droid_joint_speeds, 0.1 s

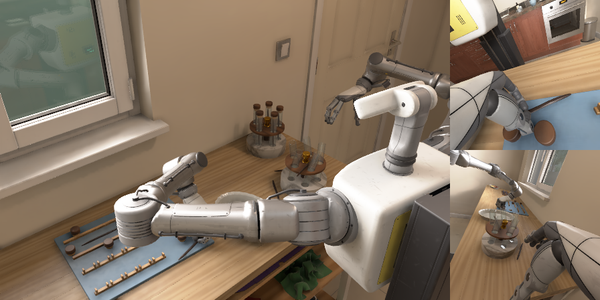R joints 59 85 -49 93 142 -76 -45, 559 -366 1025, -24 28 -93, 35 92 18, 104, tips 9 -10 133, 25 112 135, 6 113 135, -11 113 131. L joints 59 72 -66 114 119 -97 -94, 439 343 855, -10 19 -98, 88 47 0, 0, tips 18 -41 122, 19 -59 124, 7 -47 71, -11 -44 63. Torso joints 667. Base. Camera -424 741 1799, 73 -42 -54, -51 -86 -1

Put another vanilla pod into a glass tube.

[0.00, 0.00, 0.00, 0.00, 0.00, 0.00, 0.00, 0.00, 0.000, 0.000, 0.000, 0.000, 0.000, 0.000, 0.000, 0.000, 0.000, 0.000, 0.000, 0.000, 0.08, 0.04, 0.05, 0.04, 0.10, -0.06, 0.06, 1.00, 0.000, 0.000, 0.000, 0.000, 0.000, 0.000, 0.000, -0.010, -0.015, 0.000, -0.018, -0.005, 0.000, 0.000, 0.000, 0.00]
